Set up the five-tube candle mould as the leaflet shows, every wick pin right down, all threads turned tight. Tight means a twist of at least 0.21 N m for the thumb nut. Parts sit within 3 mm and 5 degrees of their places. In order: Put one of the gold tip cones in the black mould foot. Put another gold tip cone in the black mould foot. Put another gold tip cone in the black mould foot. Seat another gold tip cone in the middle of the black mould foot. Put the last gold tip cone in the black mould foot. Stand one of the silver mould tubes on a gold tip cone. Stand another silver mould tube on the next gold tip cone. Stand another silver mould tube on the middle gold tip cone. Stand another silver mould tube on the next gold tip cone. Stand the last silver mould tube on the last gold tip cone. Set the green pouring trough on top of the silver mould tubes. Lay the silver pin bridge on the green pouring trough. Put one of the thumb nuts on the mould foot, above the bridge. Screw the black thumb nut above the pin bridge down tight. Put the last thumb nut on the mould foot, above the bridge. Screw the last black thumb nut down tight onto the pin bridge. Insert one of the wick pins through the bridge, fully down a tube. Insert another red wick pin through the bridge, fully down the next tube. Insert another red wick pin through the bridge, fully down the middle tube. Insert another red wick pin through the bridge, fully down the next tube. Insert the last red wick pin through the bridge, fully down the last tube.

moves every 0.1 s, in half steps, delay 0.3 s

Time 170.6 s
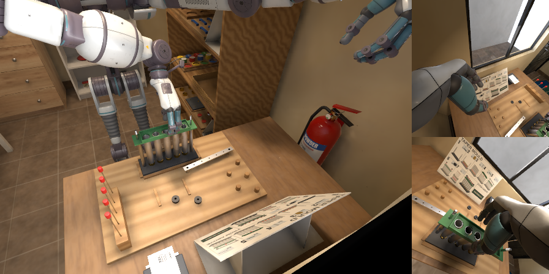C545 R469642409486599494541500409063t522516653i533600655m509600654e383534378 L594551383447585504479483596042t522473653i530411655m506411654e539545470

Re536426548
Re538432552
Re539432558
Re540434563
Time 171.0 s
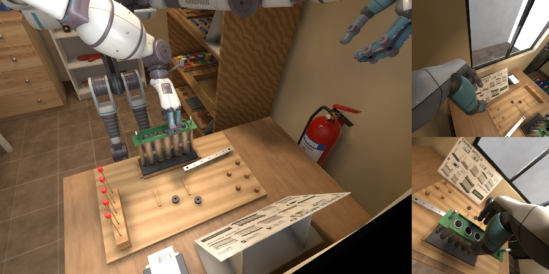C545 R469642409486599494542500409063t522516653i533600655m509600654e390517386 L594551383447585504479483596042t522473653i530411655m506411654e539545470

Re532454550
hold
hold
hold
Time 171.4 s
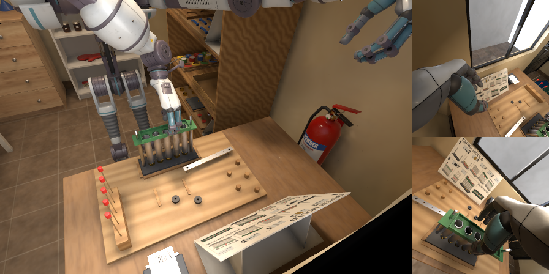C545 R469642409486599494542500409063t521516653i533600655m509600654e399503398 L594551383447585504479483596042t522473653i530411655m506411654e539545470

hold
hold
R514486498t500503500i500497500m500498500e488508486
R530474493501500498500t500507500i500494500m500494500e476524469
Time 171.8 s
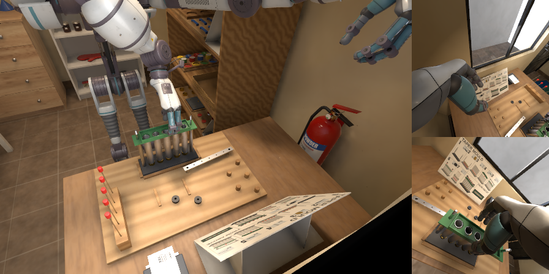C545 R469642408486599494542500409063t521516653i533600655m509600654e401500401 L594551383447585504479483596042t522473653i530411655m506411654e539546470

R553470483502502497500t500510500i500491500m500491500e472552451
R574474476501504496500t500511500i500489500m500490500e478582443
R587486471t500503500i500498500m500499500e490606444
R592498472500500497500t501514497i500493498m500494498e504612458
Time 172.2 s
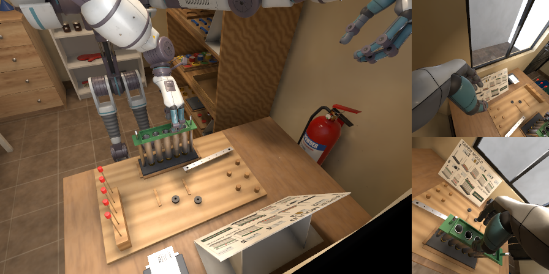C545 R474638408487599494542500409055t522521653i533596655m509596654e398502398 L594551383447585504479483596042t522473653i530411655m506411654e539546470

R589518483501496496500t500499500i500498500m500498500e518612471
R584534496501494496500t500501501m500497501e523624477
R576552510500492497500t500503500i500499500m500499500e525642484
R565570520500492497500t501519496i499491498m500492498e525654494
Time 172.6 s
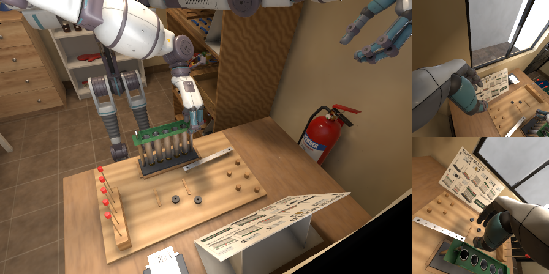C545 R492636402488599495541500409035t522532652i533587654m509588653e396522388 L594551382447585504479483596042t522473653i530411655m506411654e539545470

R553584526498492496500t500501500i500499500m500499500e518660503
R543590526499492494500t499493501i501502501e509660512
R533594523499492494500i501505501e499660517
R524600518e491658526
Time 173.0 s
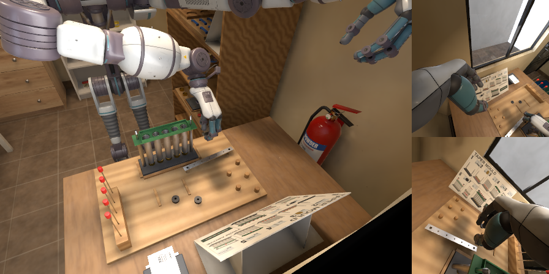C545 R507648404489599496545501411021t522541651i533582653m509583653e401550385 L594551383447585504479483596042t522473653i530411655m506411654e539546470

R513602513500496497500e484656533
R508594509e478642539
R504576505e480614535
R501554506e484580528
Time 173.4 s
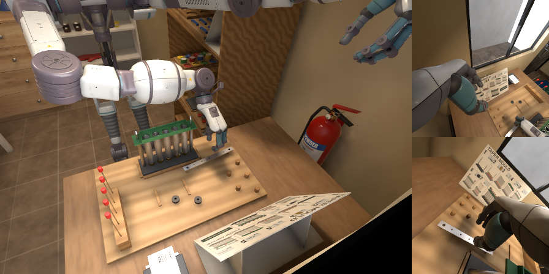C545 R513667408491600496549501413035t521530653i534586654m509586654e402583388 L594551383447585504479482596042t522473653i530411655m506411654e539546470

R500528503e491542516
Re495516506
hold
hold
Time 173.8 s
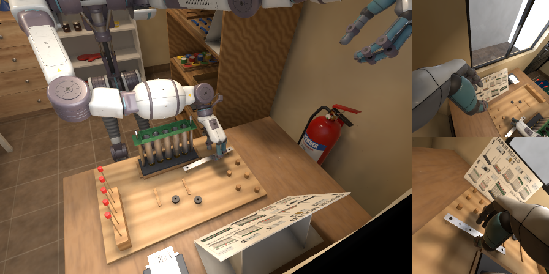C545 R514681408492600496550501413036t521530653i534586654m509586654e398607395 L594551383447585504479483596042t522473653i530411655m506411654e539546470

R502514501498498499500e493524510
R503528502497496498500e487546520
R502534501e487550523
R500526500e489536517
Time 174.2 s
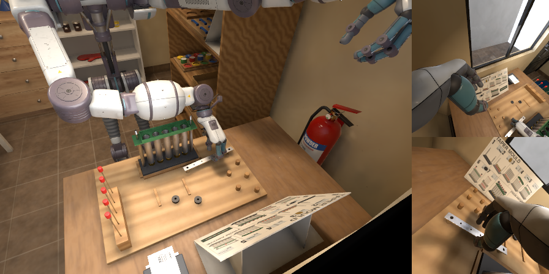C545 R514682409492600495550500413036t521530653i534586654m509586654e398609396 L594551383447585504479483596042t522473653i530411655m506411654e539545470

R500516500
hold
hold
Rt500502500i500499500m500499500
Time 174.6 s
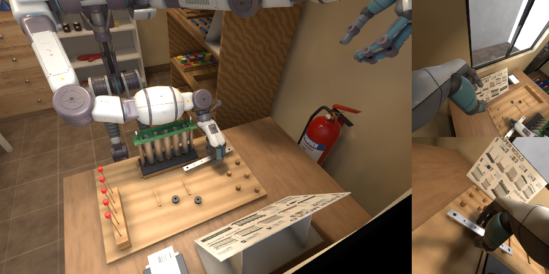C545 R515688409493600494551498414036t521530653i534586654m509586654e395618400 L594551383447585504479483596042t522473653i530411655m506411654e539545470

Rt500505500i500496500m500496500
hold
Rt500504500i500496500m500496500
Rt500503500i500496500m500496500
Rt500503500i500496500m500496500
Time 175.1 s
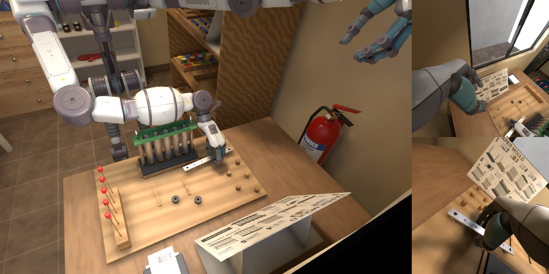C545 R515688409494600494551498414030t521533653i534584654m509584654e395618400 L594551383447585504479483596042t522473653i530411655m506411654e539545470

Rt500503500i500496500m500496500
Rt500503500i500495500m500496500
Rt500504500i500495500m500499500
Rt501506498i499498499m500498499
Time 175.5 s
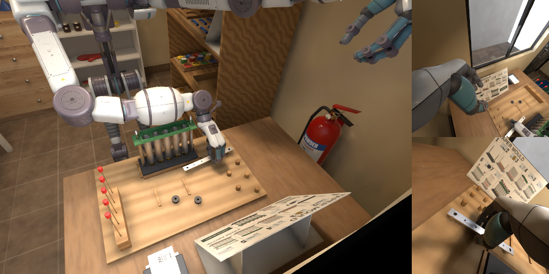C545 R515688409494600494551498414022t521537653i534579654m509579654e395618400 L594551383447585504479483596042t522473653i530411655m506411654e539545470

Rt502520493i498492496m500492496
Rt504533487i497485494m499485493
Rt504535486i497482494m499483493
R500500500m499483493
hold
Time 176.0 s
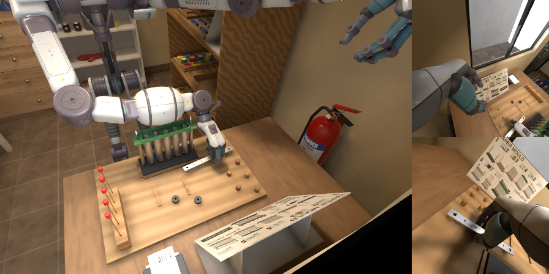C545 R515688409494600494551498414017t522539653i534577654m509577654e395618400 L594551383447585504479483596042t522473653i530411655m506411654e539545470

hold
hold
R500492500
R500482500
R500476500
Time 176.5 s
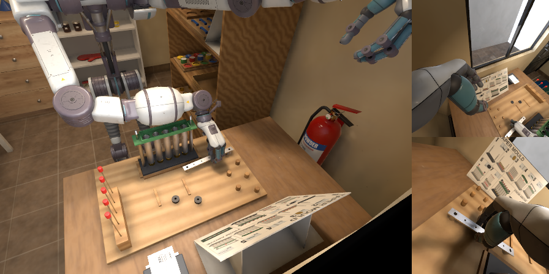C545 R515688409494600494551498414015t522541653i533577654m510576654e395618400 L594551383447585504479483596042t522473653i530411655m506411654e539545470

R500478500
R500488500
hold
R500500500
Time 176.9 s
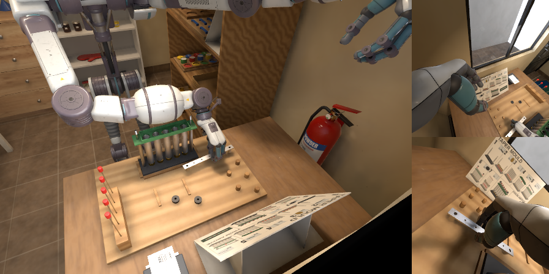C545 R515685409494600494552498414016t522541653i533577654m510576654e395618400 L594551383447585504479483596042t522473653i530411655m506411654e539545470

hold
R500496500
R500478500
R500454500
R497428500500502500500e502468481
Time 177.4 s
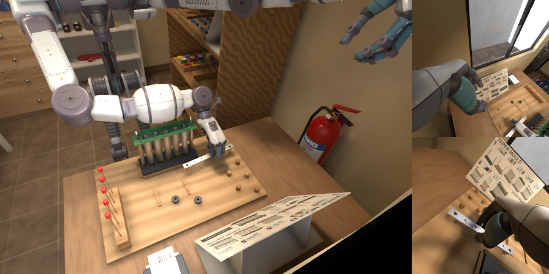C545 R515684409494600494551498414016t522541653i533577654m510576654e395617399 L594551383447585504479483596042t522473653i530411655m506411654e539545470

R496410502e504458478
R493396502e504454475
R490394503e503456477
R482396504500502503500e500458477
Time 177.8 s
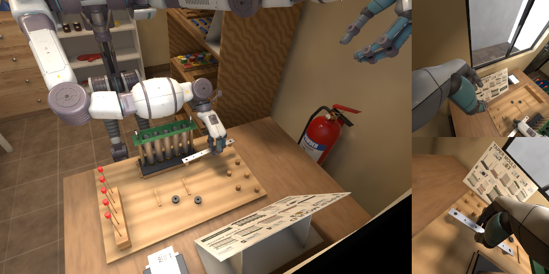C545 R514673409494600494551498414015t522541653i533577654m510576654e395614397 L594551383447585504479483596042t522473653i530411655m506411654e539545470

R474398505500504503500e497456478
R461402505e487460475
R449408504500504503500e478464473
R436416499500504503500e469448461
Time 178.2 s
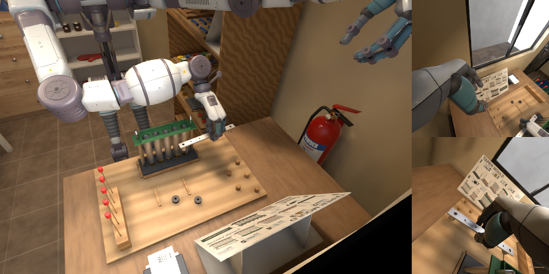C545 R511651409494600494550498413015t522541653i533577654m510576654e395605392 L594551383447585504479483596042t522473653i530411655m506411654e539545470

R426424494500504503500e459410448
R417438487500504503500e445384440
R409454483500504503500e434374445
R404482484502504504500e426408456
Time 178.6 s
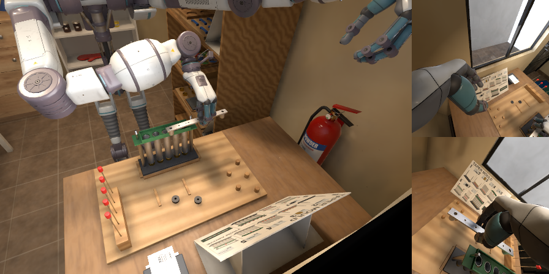C545 R500632410493600494548498412015t522540653i533577654m510576654e390596386 L594551383447585504479483596042t522473653i530411655m506411654e539545470

R407502487502504504500e426458468
R429516491503504502500e442496481
R452520494502504504500t503534486i498483494m498483492e463508489
R478512496502504504500e484506498
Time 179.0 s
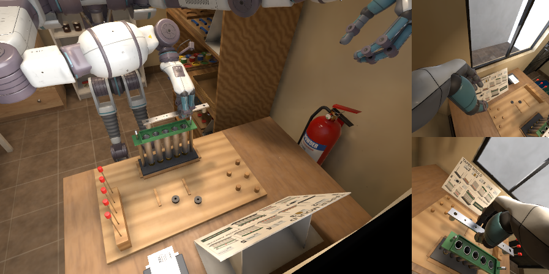C545 R480625407492600493546498411015t522540653i533577654m510576654e377573374 L594551383447585504479483596042t522473653i530411655m506411654e539545470

Re497500500
R502500501
hold
hold
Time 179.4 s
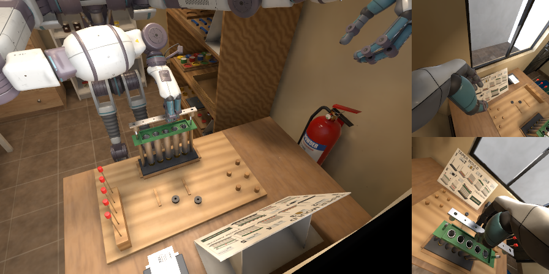C545 R472628406491599495543499410015t521540652i533577654m509576654e367574372 L594551383447585504479483596042t522473653i530411655m506411654e539546470

hold
hold
R500500500
hold
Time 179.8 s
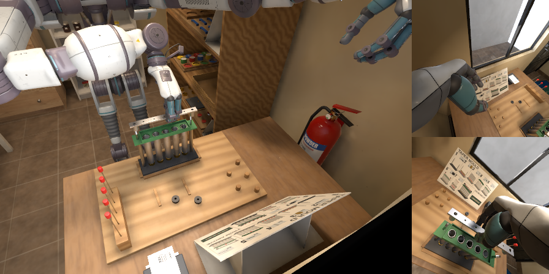C545 R472628406491599495543500410015t521541652i533577654m509576654e368574372 L594551383447585504479483596042t522473653i530411655m506411654e539546470

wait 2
R493502510498500499500
R490506520500500497500
R491512518
R494516511
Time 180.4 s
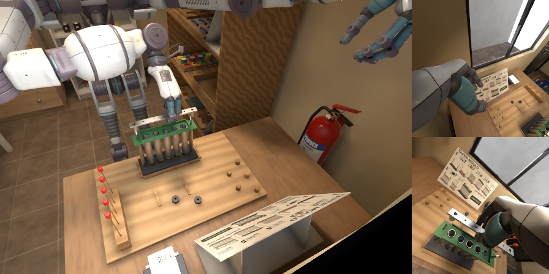C545 R472628406491599495543500410015t521541652i533577654m509576654e368574372 L594551383447585504479483596042t522473653i530411655m506411654e539546470

R498518503
R500516500
R500514500
R500512500
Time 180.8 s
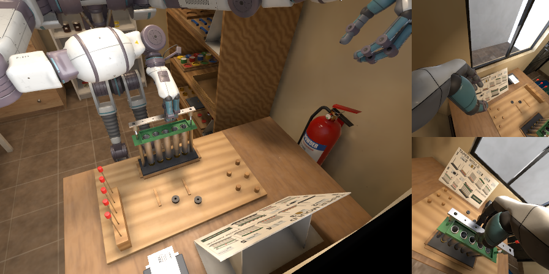C545 R470631409492600495543499410015t521540652i533577654m509576654e367576372 L594551383447585504479483596042t522473653i530411655m506411654e539546470

R500508500
hold
hold
hold
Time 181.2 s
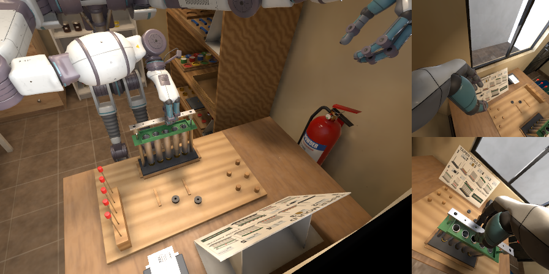C545 R470634409492600495543499410015t521541652i533577654m509576654e367578372 L594551383447585504479483596042t522473653i530411655m506411654e539546470

hold
R500500500t502533486
R500500503
hold
R500500500
hold
R500500500
R500508500
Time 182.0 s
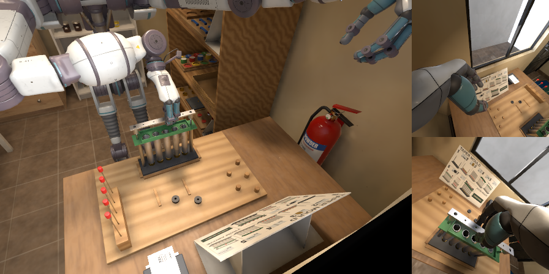C545 R470634409492600495543499410015t521541652i533577654m509577654e367578373 L594551383447585504479483596042t522473653i530411655m506411654e539546470

R500526500e499506502
R500536500
R500534500
R500528500
R500520500498500499500
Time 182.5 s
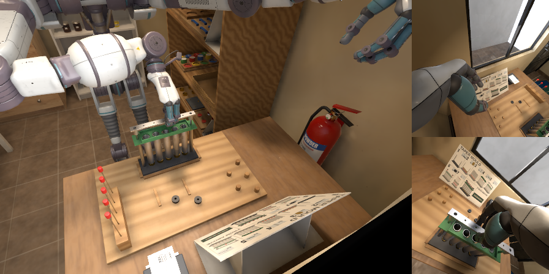C545 R470637409492600495543499410015t521541652i533577654m509577654e367579373 L594551383447585504479483596042t522473653i530411655m506411654e539545470

R500512500
hold
hold
hold
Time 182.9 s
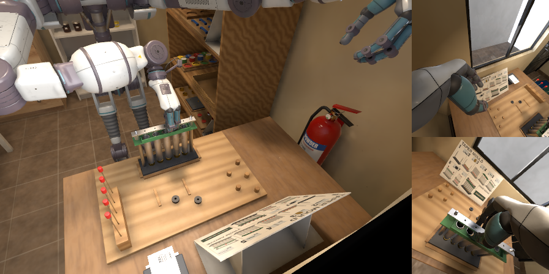C545 R470643409492600495543499410015t521541652i533577654m509576654e367582373 L594551383447585504479483596042t522473653i530411655m506411654e539545470

Rt502525491i499487496m499487494
R500502500t500509498i500496499m500495499
Rt500499500i500501500m500501500
hold
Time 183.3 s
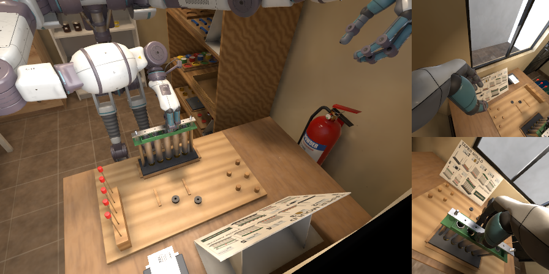C545 R470643409492600494543498410015t521541652i533577654m509576654e367583373 L594551383447585504479483596042t522473653i530411655m506411654e539545470

Ri499501500
Rt500500499i500501500m500501500
Rt500497500i500503500m500503500
Rt500493500i500507500m500507500
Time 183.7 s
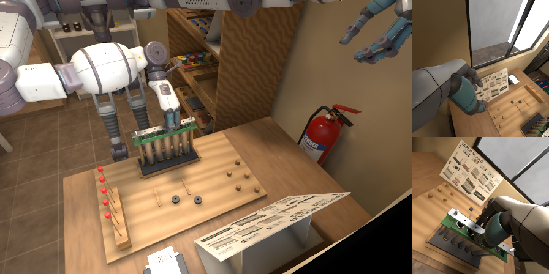C545 R470643409492600494543498410019t521539653i533578655m509578654e367583373 L594551383447585504479483596042t522473653i530411655m506411654e539545470

Rt500492501i500508500m500506500
Rt501490501i501508500m500503500
Rt501490502i501508501
Rt501489502i501508501
Rt500490502i501503501
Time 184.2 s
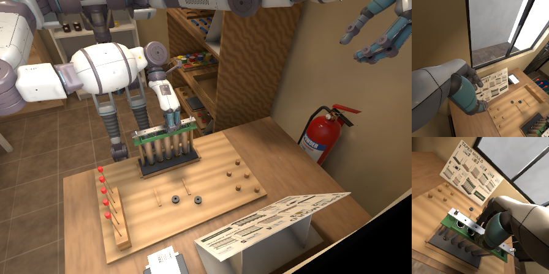C545 R470643409492600494543498410024t521537652i533581654m509584654e367583373 L594551383447585504479483596042t522473653i530411655m506411654e539545470

Rt500500501i500498500
Rt500507499i500499500m500499500
R500498500t501512498i499497499m500497499
R500482500t500507498i500499499m500499499
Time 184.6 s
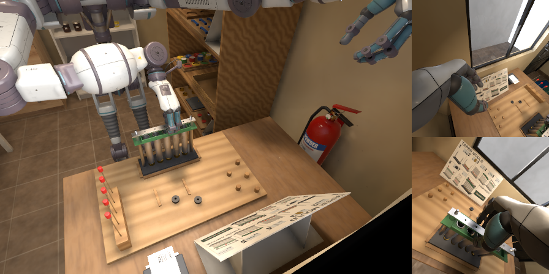C545 R470644409492600495543499410039t522527654i534589654m509585654e367583373 L594551383447585504479482596042t522473653i530411655m506411654e539545470

R499466494t500498500i500501500m500503500
R501460476501498498500t499492501i500503501m500507501e483470489
R499468452502496497500t499492501i500503501e467470487
R500484424502496497500e450480487
